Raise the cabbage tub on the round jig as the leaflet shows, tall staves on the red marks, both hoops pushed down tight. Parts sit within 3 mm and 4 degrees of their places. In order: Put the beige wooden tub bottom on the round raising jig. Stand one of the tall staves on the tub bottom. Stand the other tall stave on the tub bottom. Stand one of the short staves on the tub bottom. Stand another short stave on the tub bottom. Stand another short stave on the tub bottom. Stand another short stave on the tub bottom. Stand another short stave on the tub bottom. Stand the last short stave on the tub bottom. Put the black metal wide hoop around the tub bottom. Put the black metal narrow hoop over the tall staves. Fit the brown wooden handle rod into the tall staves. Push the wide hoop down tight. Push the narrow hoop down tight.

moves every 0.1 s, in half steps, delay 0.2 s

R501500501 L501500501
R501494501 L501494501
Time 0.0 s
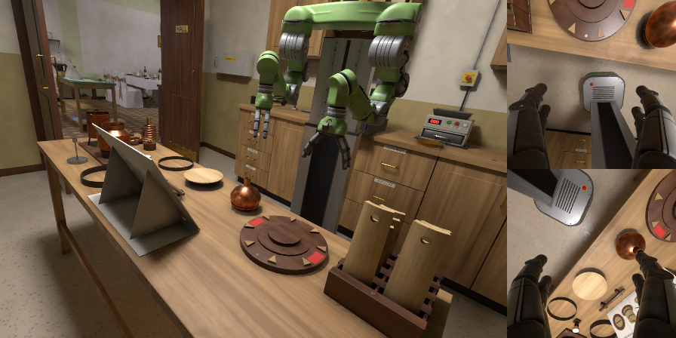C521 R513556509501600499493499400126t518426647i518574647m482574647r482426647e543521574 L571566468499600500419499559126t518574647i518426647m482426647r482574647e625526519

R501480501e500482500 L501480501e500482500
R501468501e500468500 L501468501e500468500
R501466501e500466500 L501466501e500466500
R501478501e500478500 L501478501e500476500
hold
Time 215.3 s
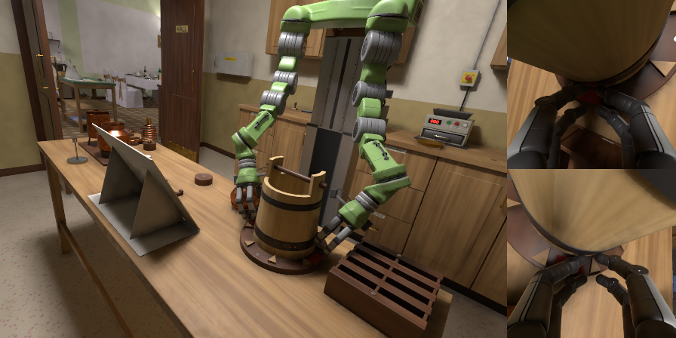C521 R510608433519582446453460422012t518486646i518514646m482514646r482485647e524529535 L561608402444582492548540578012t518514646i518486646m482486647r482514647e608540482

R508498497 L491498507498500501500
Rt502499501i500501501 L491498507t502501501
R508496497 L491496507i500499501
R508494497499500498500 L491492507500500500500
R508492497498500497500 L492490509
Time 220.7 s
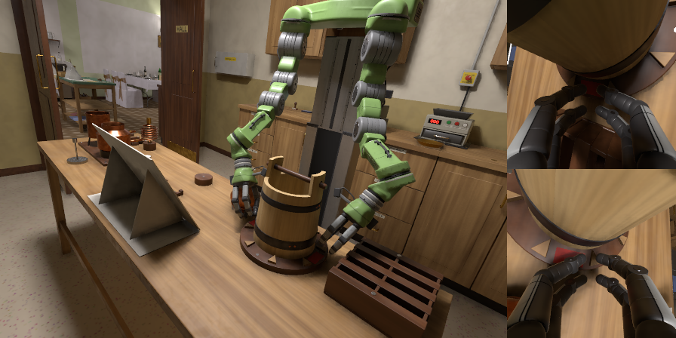C521 R507608435520581444452459423013t519485647i518514647m482514646r482485647e523530537 L565606400446583489548542577013t518515647i518485647m482486647r482514647e609539482

R496440521509510495500 L505444484510510497500
R499438521512512496500 L500440480512514496500
R503438520512514496500 L495442481514516495500
R511440517512514493500 L486442483512516493500e485464438
R520444512514514492500 L480446490512516493500
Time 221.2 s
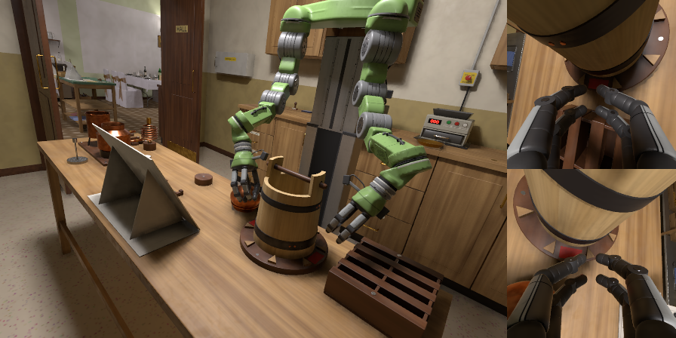C521 R505593440518584448445465425013t519485647i518514647m482514646r482485647e525528543 L566592396447585500556535575013t518514647i518485647m482486647r482514647e608531471

R526454505511514491500 L476456501509514493500
R529464498508512494500 L475468510506510495500
R525480490505506496500 L477482516
R520492487 L481492518502502499500
R512498493 L490498513
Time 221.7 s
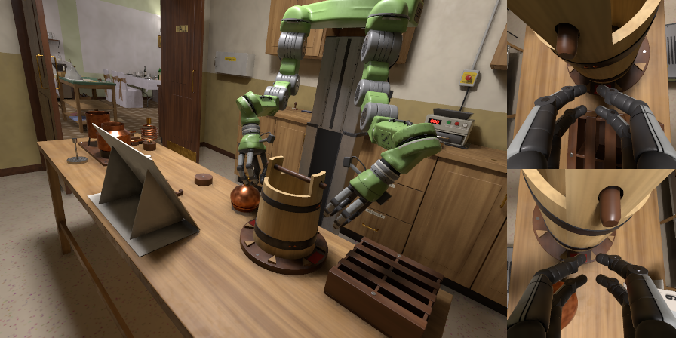C521 R511581441516587454434475429013t519485647i518514647m482514646r482485647e528524542 L560581395453587513566525571013t518514647i518485647m482486647r482514647e604525463

hold
hold
R500498503 L500498503
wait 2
R503498498 L495498506
R508498494 L492498509
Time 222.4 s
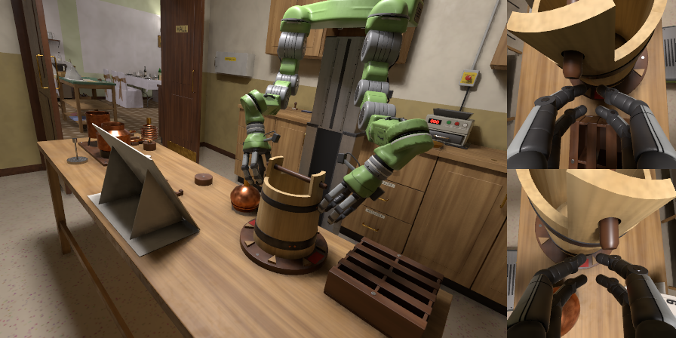C521 R513581439517587454433476429013t519485647i518514647m482514646r482485647e528524541 L558581397453587514567524571013t518514647i518485647m482486647r482514647e603525464

R508498494 L492498509
R506498495 L495498509
R506498498 L496498508
R506498501 L495498506
R504498499 L495496506
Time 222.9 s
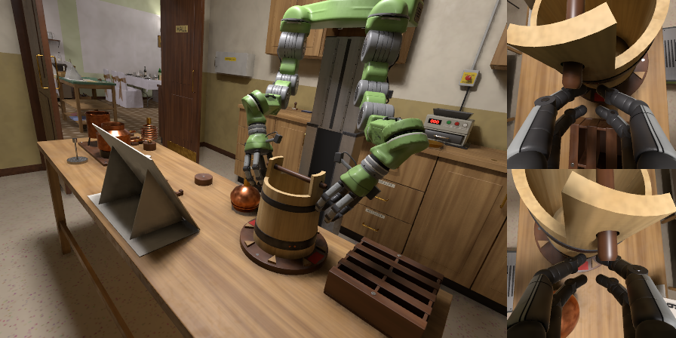C521 R515581437517587454433476429013t519485647i518514647m482514646r482485647e528523540 L557581398453587514567524571013t518514647i518485647m482486647r482514647e603525465

R504498499 L496496508
R506498498 L495498509
R508496497i500501500 L493500511
hold
hold
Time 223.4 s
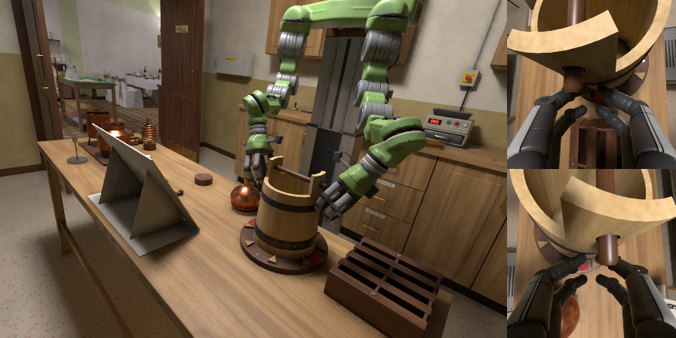C521 R515581437516588455433476430013t518485647i518514646m482514646r482485647e528523539 L556581398454588513566524571013t518515647i518486646m482486647r482514647e603525466

Ri500501501 L493496511
R508492497496498498500 L493494511t501500499
L493492511500502500500
R508490497496498498500 L493490511499502498500i500499501
R508492497496498495500i500502501 L493492511499502498500
R508492497 L493492511497502500500
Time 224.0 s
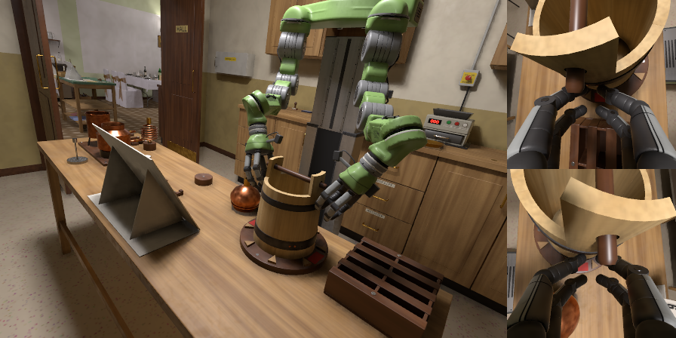C521 R515581437517587454433476430013t518485647i518514646m482514646r482485647e528523540 L556579398454588513566524571013t518515646i518486646m482486647r482514647e603525466

R508494497496500498500 L493492511497502500500t500499500
R508494497496500498500 L493494511499502498500
R508494497496498498500i500502502
Li500498501
L492500509
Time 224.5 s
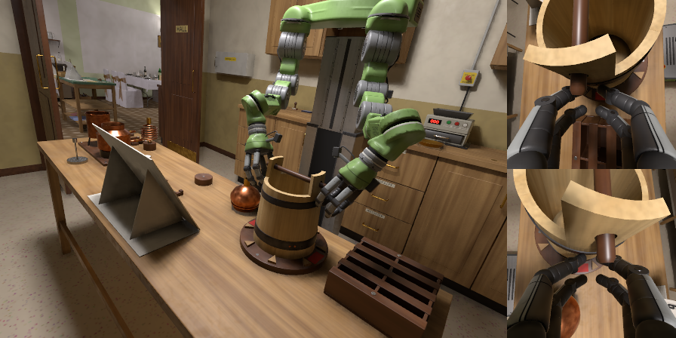C521 R515580437518586453432476430013t518486647i518514646m482514646r482485647e528524541 L556577399456589511567524570013t518515646i518486646m482486647r482514647e602525467

Rt500500499
Li500498502
hold
Lt500498500i500497502
R508496497 L493504511
R508498497 L493508511501502502500
R508500497498498501500t500500501 L495510509
R508500494 L495510509502502503500t501499500
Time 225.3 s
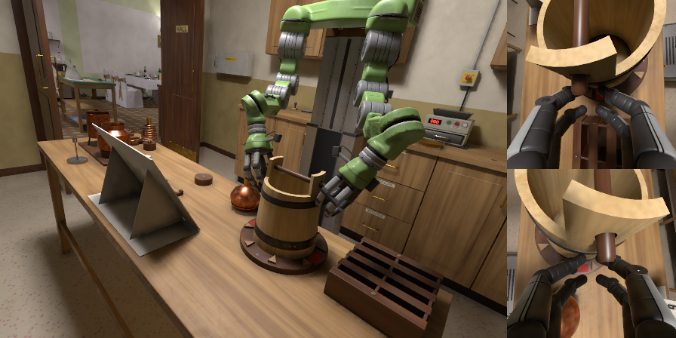C521 R515580437519586452432476430013t518485646i518514647m482514646r482485647e528524541 L556578398456589511567525570012t518514647i518486647m482486647r482514647e602525467

R506502495i500503501 L493512511
R508502497498498501500 L493512511
hold
R508500497500498500500 L493506511
hold
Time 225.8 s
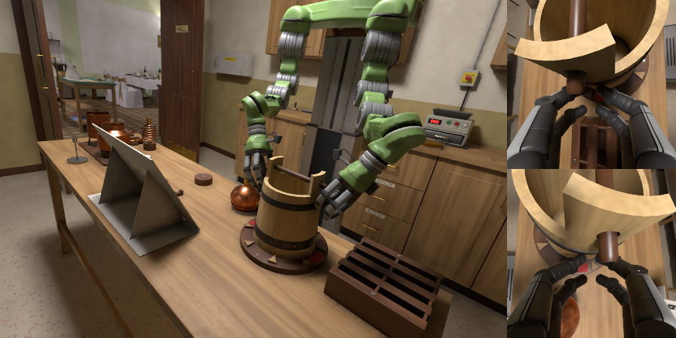C521 R515581437517586452433475430013t518486647i518514646m482514646r482485647e528524541 L556579398454588512566525570012t519514647i518486647m482486647r482514647e603525467

Lt500500499
Ri500503502 Li500497501
Lt500501500
hold
Li500497502
hold
R506498498i500504502 L493502508500502500500
R504498499499498498500 L495500506
R501498502 L498498504i500497502
R500498503 L500498503
R496498505i500503502 L503500500
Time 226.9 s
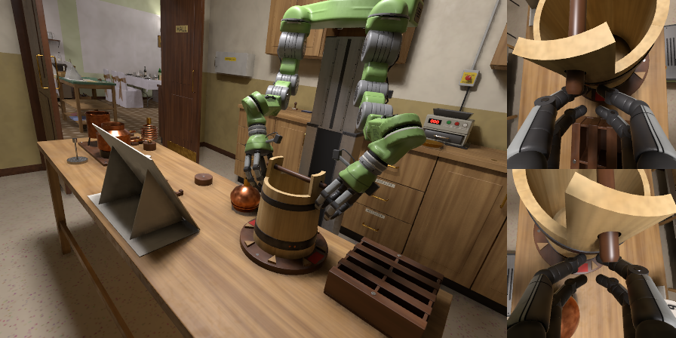C521 R515581437518586452433475430013t518486647i518515647m482514646r482485647e528524541 L556579398454588512566525570013t518514647i518486647m482486647r482514647e603525466

R493498508 L508498497
R491498512i500498499 L511496494497500500500i500501500
R490498513i500497498 L511498494i500502499
R491500512i500497498 L508498497
R495500509 L506498498i500502499
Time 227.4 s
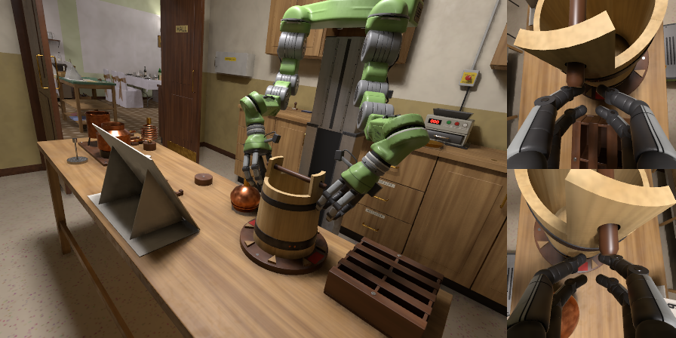C521 R513581439518586452433475430015t518486647i518517648m482514646r482485647e528524542 L558579397454588511567526570015t518515647i518483648m482486647r482514647e603525466

hold
hold
hold
R487492515t500495500i500505500m500506500r500495500 L513490490t500505500i500495500m500495500r500505500
R472486529t500489500i500511500m500511500r500489500 L526484478t500511500i500489500m500489500r500511500
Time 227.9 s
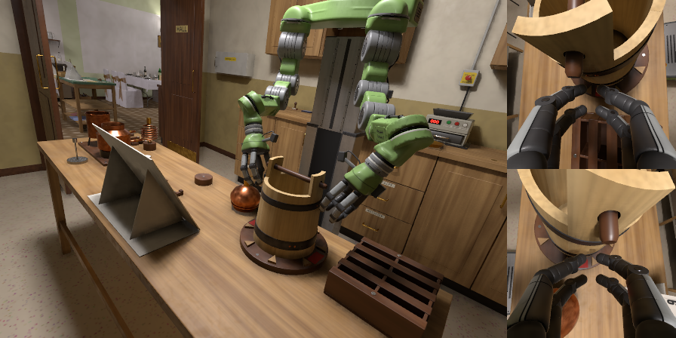C521 R512581440518586452433475430013t518486647i518515647m482514646r482485647e528525543 L559579396454588511567526570013t518515647i518485647m482486647r482514647e603525465

R467478539498502504500t500484500i500516500m500516500r500484500 L535476473498500501500t500515500i500484500m500484500r500516500
R468468543496502508500t500483500i500518500m500518500r500482500 L540468474494500502500t500517500i500482500m500482500r500518500
R470452549495502514500t500482500i500519500m500519500r500481500 L547452476486498505500t500518500i500481500m500481500r500519500
R477436551493504521500m500514500 L551440481480496510500t500513500m500486500r500514500
R478430553491504525500 L553434484479496512500
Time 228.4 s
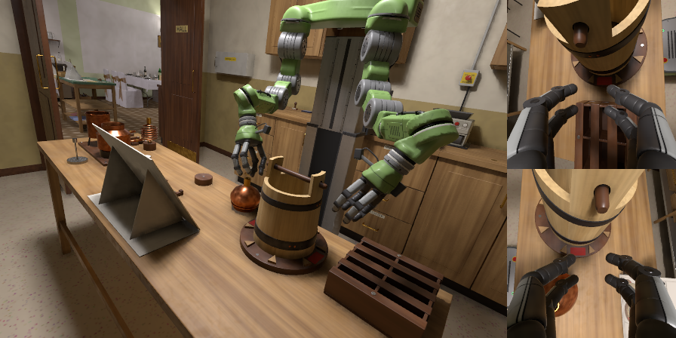C521 R504574449513585449434469431054t518464647i518535647m482534647r482465647e528525552 L569572388452588507566531569054t518535647i518466647m482466647r482534647e608521461

R479430554491504525500 L552432485477496513500
R480432549490504523500 L549436485479496512500
R480436546492504522500i500501500 L546442484480496510500
R483450536494504518500 L536454487483498508500
R488466524495502514500 L522468493489498506500
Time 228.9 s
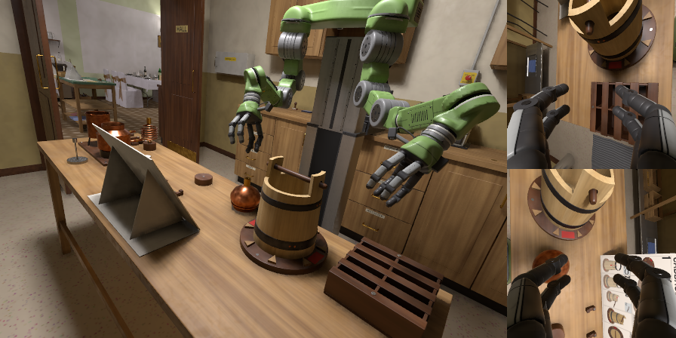C521 R498555463492581442440449438069t518458647i518542647m482542647r482458647e535525566 L583554383443581487558551563069t518543647i518458647m482458647r482543647e615521466

R495482514 L510484497494500502500
L503494500
hold
R500500503
hold
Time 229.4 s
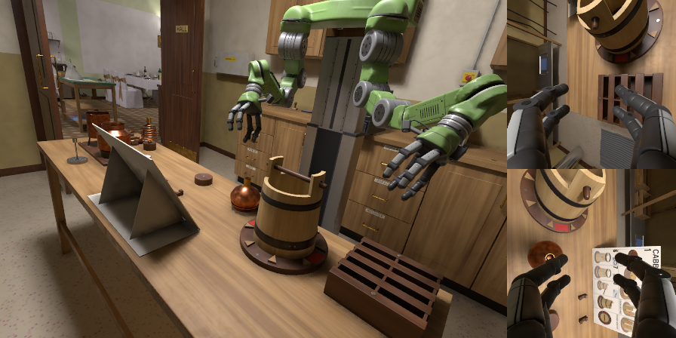C521 R496550466487579440443444439069t518458647i518543647m482542647r482458647e536525570 L586550381441579482557556560069t518543647i518458647m482458647r482543647e617521467

hold
R500498503 L499496506
hold
hold
hold
hold
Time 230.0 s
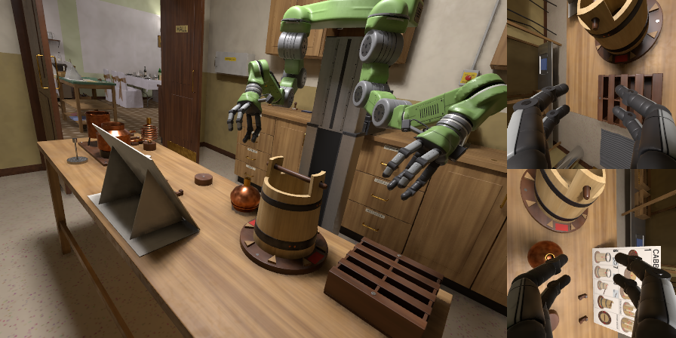C521 R496550466487579440443444439069t518458647i518543647m482542647r482458647e536525569 L586550382441579482557556560069t518543647i518458647m482458647r482543647e617521467

hold
hold
hold
hold
hold
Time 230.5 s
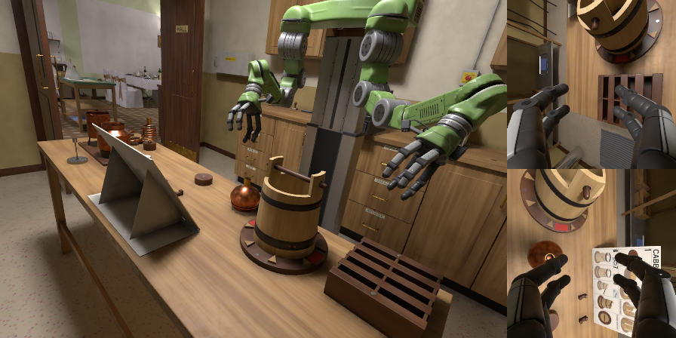C521 R496550466487579440443444439069t518458647i518543647m482542647r482458647e536525569 L586550382441579482557556560069t518543647i518458647m482458647r482543647e617521467

hold
hold
hold
hold
hold
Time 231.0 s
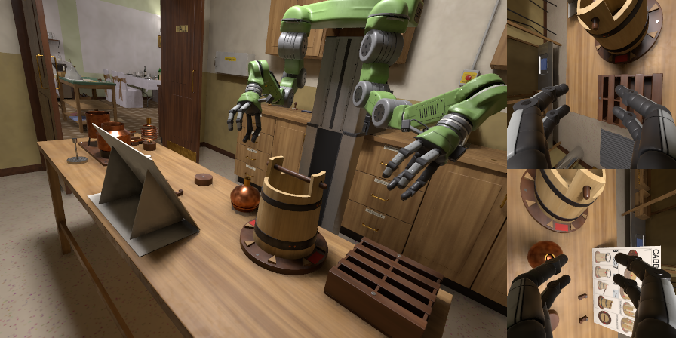C521 R496550466487579440443444439069t518458647i518543647m482542647r482458647e536525569 L586550382441579482557556560069t518543647i518458647m482458647r482543647e617521467

done
